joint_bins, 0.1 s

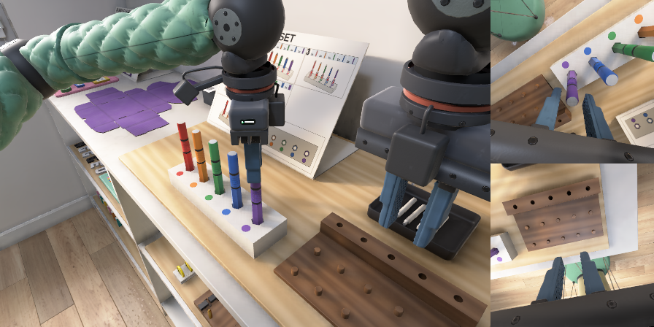R joints 125 41 -102 128 -62 84 -87, 533 -82 211, 0 0 -100, -18 -98 0, 24. L joints 99 47 -78 127 105 -101 -154, 573 139 167, 1 0 -100, 83 56 1, 32. Torso joints 485. Camera 277 -103 435, 62 55 -56, 63 -78 -6

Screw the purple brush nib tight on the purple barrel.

128 128 128 128 128 128 128 57 134 129 131 124 135 124 133 74 128
